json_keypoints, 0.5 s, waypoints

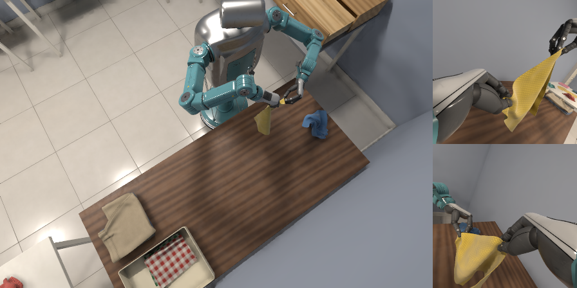R 506 -116 482, 3 27 -96, 79 58 18, 0, tips 14 43 124, 21 49 125, 6 50 127. L 484 30 335, -15 -90 -42, -98 19 -7, 0, tips 15 -43 123, 21 -53 125, 4 -50 123. Base. Camera 783 -613 1487, -24 16 -96, 55 83 0
{"right": {"points": [503.3, -148.3, 597.2, 498.4, -121.9, 479.8, 514.3, -110.3, 483.5], "thumb": [13.6, 42.7, 124.4], "index": [21.4, 49.1, 125.3], "middle": [5.5, 49.6, 126.5]}, "left": {"points": [501.6, 137.4, 384.9, 474.1, 31.9, 333.9, 493.7, 28.0, 335.3], "thumb": [15.0, -42.8, 123.0], "index": [21.4, -53.1, 125.1], "middle": [4.3, -50.3, 123.4]}, "base": [0.0, 0.0, 0.000]}

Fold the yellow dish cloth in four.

{"right": {"points": [487.6, -158.7, 557.6, 491.1, -130.7, 440.5, 509.1, -122.9, 444.6], "thumb": [19.2, 74.8, 107.7], "index": [18.3, 26.7, 113.8], "middle": [5.0, 37.0, 119.1]}, "left": {"points": [493.4, 147.4, 431.5, 476.8, 63.1, 347.0, 496.3, 59.2, 349.5], "thumb": [18.9, -68.7, 109.4], "index": [19.3, -33.6, 115.6], "middle": [4.9, -44.3, 119.9]}, "base": [0.3, 0.2, 0.000]}
